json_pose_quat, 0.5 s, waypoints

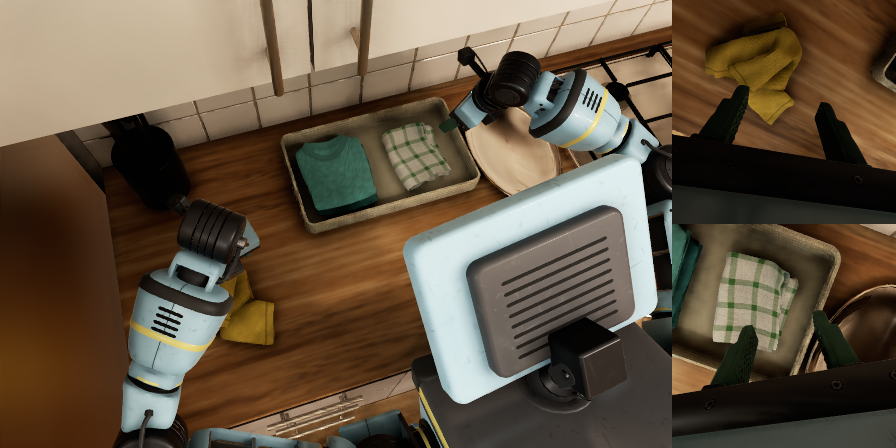R 670 -114 1055, 37 16 -91, 53 -84 7, 56. L 463 402 1119, 20 6 -98, 28 -96 0, 67. Base. Camera 111 320 1944, 40 -13 -91, -29 -96 1
{"right": {"position": [0.670, -0.114, 1.055], "rotation": [0.025, -0.938, -0.278, -0.207], "gripper": 0.056}, "left": {"position": [0.463, 0.402, 1.119], "rotation": [0.016, -0.985, -0.139, -0.101], "gripper": 0.067}, "base": [0.000, 0.000, 0.000]}

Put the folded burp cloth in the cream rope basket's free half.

{"right": {"position": [0.708, -0.104, 1.026], "rotation": [0.050, -0.812, -0.516, -0.266], "gripper": 0.058}}
